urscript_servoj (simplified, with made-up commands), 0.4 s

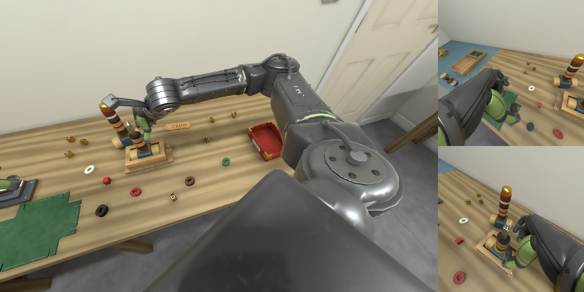R joints 81 45 -85 116 48 -67 95, 511 -89 140, 6 39 -92, 99 -16 -1, 27, tips 16 18 106, 16 76 107, 6 44 74, -10 40 66, -21 39 59. L joints 89 57 -75 126 59 -84 100, 483 175 236, 16 -36 -92, -91 -41 0, 30, tips 16 -16 107, 16 -78 107, 6 -43 74, -10 -40 66, -21 -39 60. Torso joints 387. Base. Head -41 53. Camera 78 -48 547, 45 -40 -80, -66 -75 0
right: servoj([1.4211, 0.7901, -1.4897, 2.0230, 0.8451, -1.1638, 1.6550])
right: rq_move(184)
right: set_thumb([0.016, 0.018, 0.106])
right: set_index([0.016, 0.076, 0.107])
right: set_middle([0.006, 0.044, 0.074])
right: set_ring([-0.010, 0.040, 0.066])
right: set_little([-0.021, 0.039, 0.059])
left: servoj([1.5527, 0.9913, -1.3019, 2.1946, 1.0310, -1.4610, 1.7406])
left: rq_move(177)
left: set_thumb([0.016, -0.016, 0.107])
left: set_index([0.016, -0.078, 0.107])
left: set_middle([0.006, -0.043, 0.074])
left: set_ring([-0.010, -0.040, 0.066])
left: set_little([-0.021, -0.039, 0.060])
set_torso([0.387])
set_base([0.000, 0.000, 0.0000])
set_head([-0.7237, 0.9314])

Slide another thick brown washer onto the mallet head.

right: servoj([1.4156, 1.0685, -1.4712, 2.1526, 0.9158, -1.0871, 1.5524])
right: rq_move(185)
right: set_thumb([0.016, 0.018, 0.107])
right: set_index([0.016, 0.076, 0.108])
right: set_middle([0.006, 0.044, 0.073])
left: servoj([1.5513, 0.9916, -1.3029, 2.1949, 1.0291, -1.4601, 1.7412])
left: rq_move(176)
left: set_little([-0.021, -0.039, 0.059])
set_base([0.000, 0.000, -0.0001])
